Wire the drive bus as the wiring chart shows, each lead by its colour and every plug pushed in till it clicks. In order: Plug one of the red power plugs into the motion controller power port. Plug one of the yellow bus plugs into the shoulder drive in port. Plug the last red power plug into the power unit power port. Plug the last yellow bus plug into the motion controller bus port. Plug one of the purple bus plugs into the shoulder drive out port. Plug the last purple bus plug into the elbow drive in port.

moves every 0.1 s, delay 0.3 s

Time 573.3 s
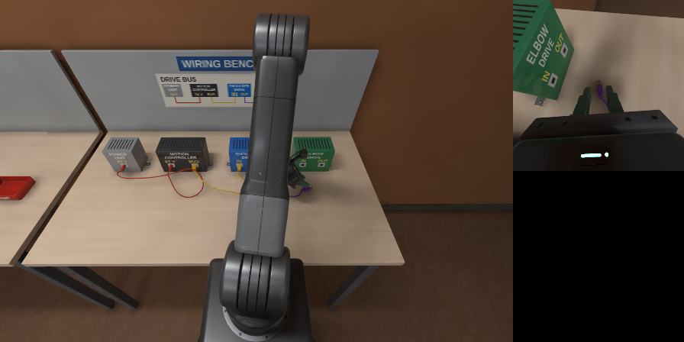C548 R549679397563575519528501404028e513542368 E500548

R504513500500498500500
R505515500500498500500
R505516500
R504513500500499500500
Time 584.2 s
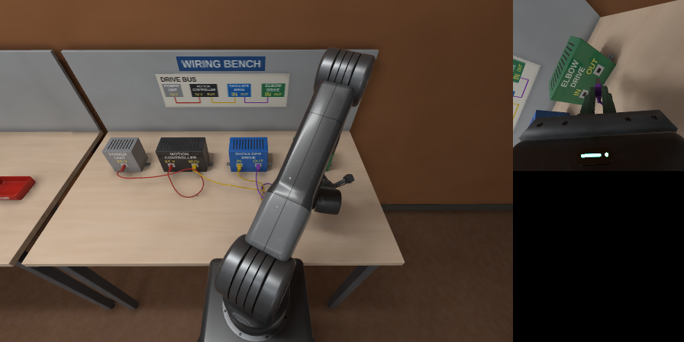C548 R563675406508545589556572459012e550559367 E500548

R491498500505491517500
R491498500504491516500
R491498501503490516500
R491498501502489516500
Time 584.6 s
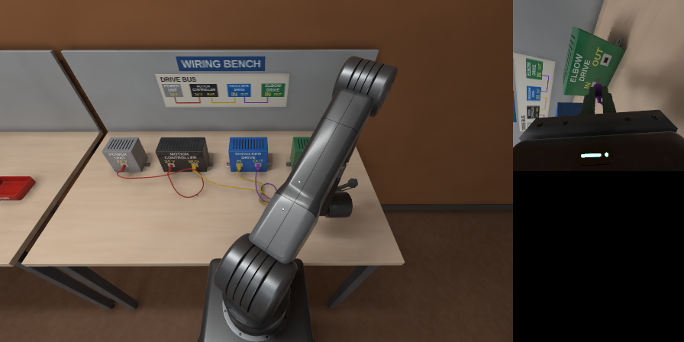C548 R558675406488537592539587470012e561563362 E500548

R492499500502489515500
R493499500502488514500
R493499501501486513500
R493498501500485511500
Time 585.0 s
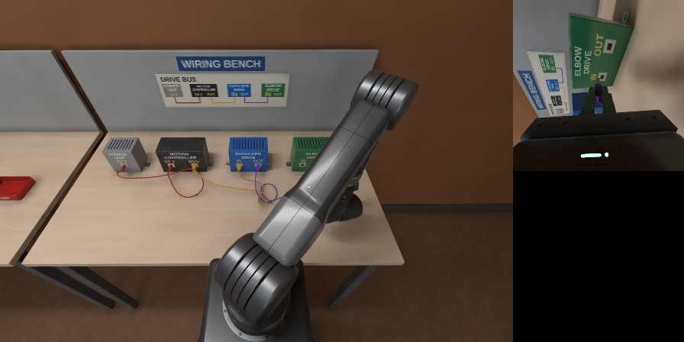C548 R554674407466528590521595478012e569568358 E500548

R493499501499485510500
R494502502499486508500
R495505504499488505500
R496508504499492503500
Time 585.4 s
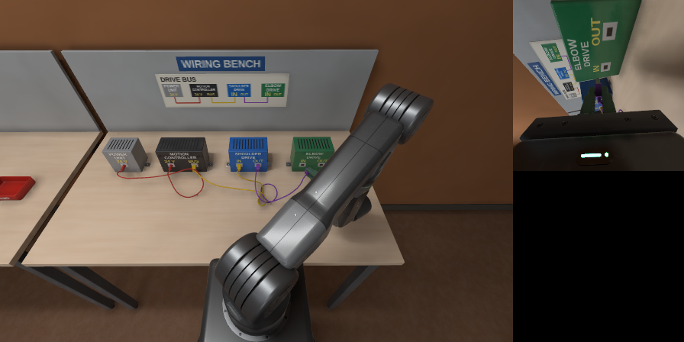C548 R551674407444519580507598481012e576573354 E500548

R497509504500496502500
R498509503500498501500
R499506502
hold
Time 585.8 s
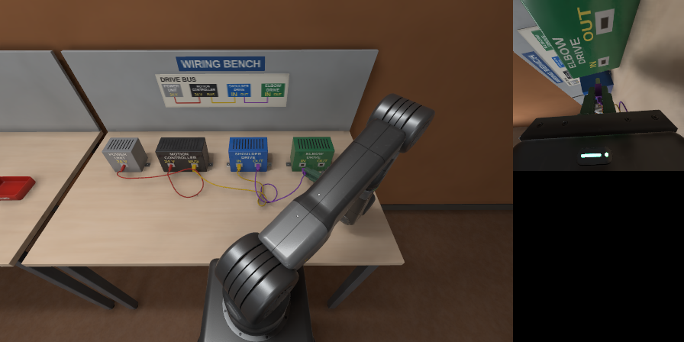C548 R549677409431516570502598480012e578579356 E500548

hold
hold
hold
hold
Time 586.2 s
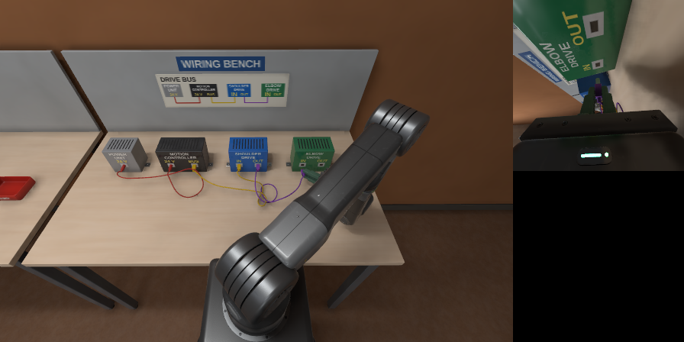C548 R549679410430516569502598480012e578581356 E500548

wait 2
R499500500
R500500501
R500500502
R501500503
R501501504500499500500
R501501504
R501500504
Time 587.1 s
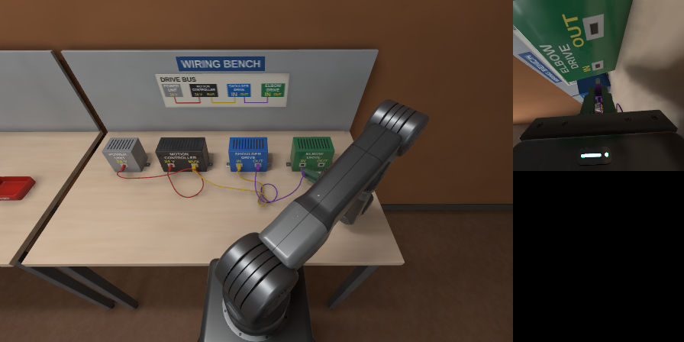C548 R549679411430516569502598480012e578582357 E500548

R501500504
R501501504
R501501504500499500500
R500500504
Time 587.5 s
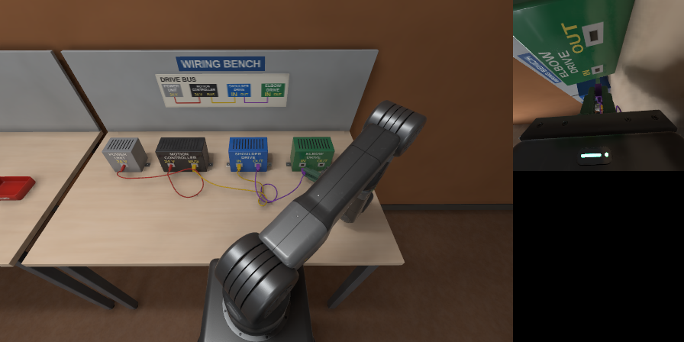C548 R550680413429516569502598480012e577583358 E500548

R500500504
R499500504
R499500504
R499500504
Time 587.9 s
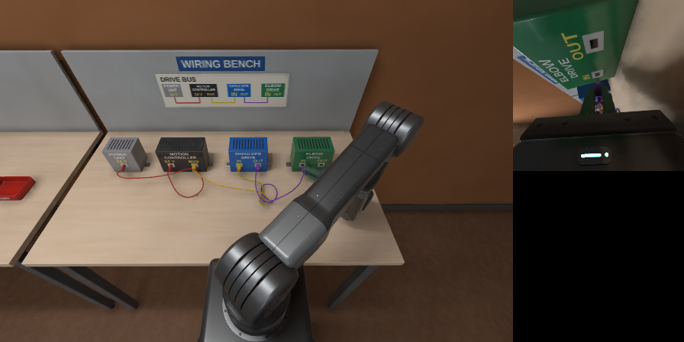C548 R551681415428516568502598479012e577584359 E500548

R499500504
R499500504
R499500504
R499501505
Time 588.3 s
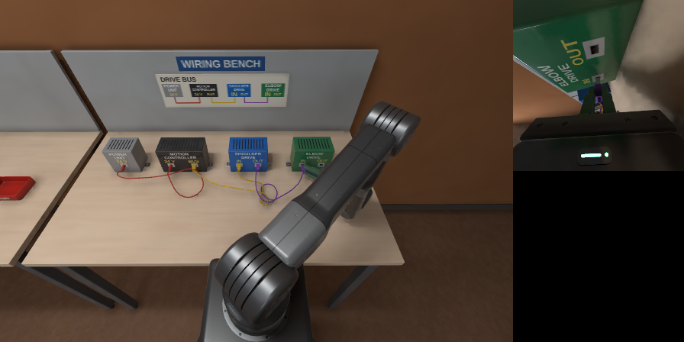C548 R551681418428516568502598480012e576585360 E500548

R499501505
R499500500500500500500
hold
R499499498
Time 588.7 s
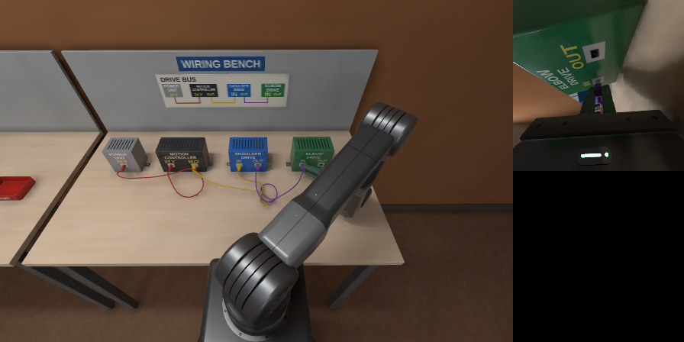C548 R551681419428515568502598480012e576586361 E500548

hold
R499499499500500499500
hold
R499499499500500500520
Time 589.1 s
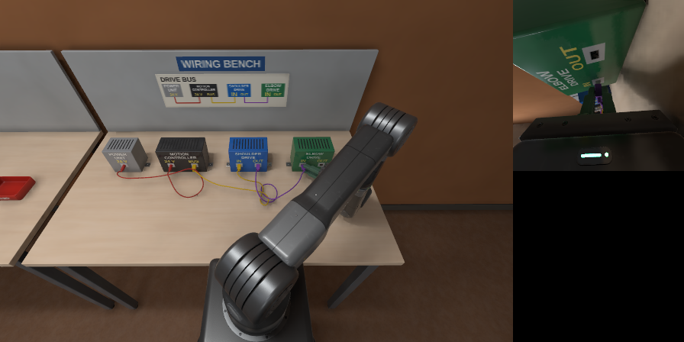C548 R551681419428515568501598480012e576586360 E500548

hold
hold
R499499499500500499500
hold
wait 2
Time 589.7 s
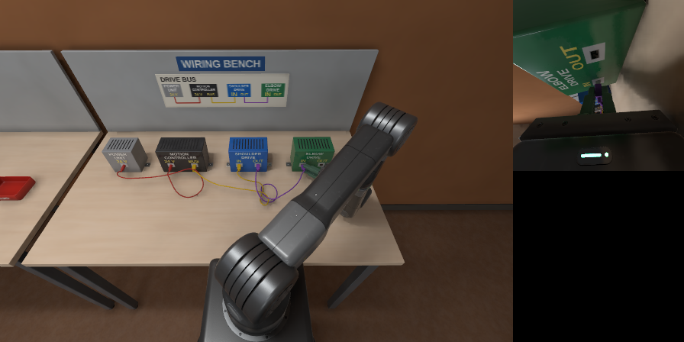C548 R551681419428515568502598480020e576585360 E500548

R500499499500500498500
R500499498501499496500
R500499497501498492500
R501500497501498488500
